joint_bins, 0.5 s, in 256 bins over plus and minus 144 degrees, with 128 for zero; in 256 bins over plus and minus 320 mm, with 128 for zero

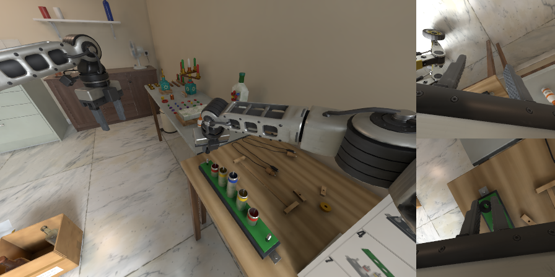R joints 94 -10 -102 60 -98 61 43, 534 159 894, 37 23 -90, 53 -85 0, 19. L joints 124 69 -114 82 -80 99 104, 440 460 1009, 0 0 -100, 100 6 0, 64. Torso joints 355. Base. Camera 124 27 1245, 78 25 -58, 30 -95 0

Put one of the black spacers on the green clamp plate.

126 128 127 127 127 126 128 0 128 128 128 128 128 128 128 148 128 128 128 128
